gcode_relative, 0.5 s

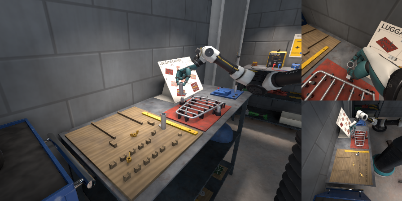R 560 -498 153, 15 39 -91, 94 -34 1, 10, tips 14 30 124, 15 65 125, 6 45 62, -10 43 56, -22 42 51. Base. Camera 532 419 393, 22 -91 -36, -97 -22 -2

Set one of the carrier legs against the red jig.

G91 G1 X-8.5 Y-20.4 Z-4.8 A2.6 B-1.6 C4.9 S0.0
M100 (thumb) 1.6 -0.3 0.7
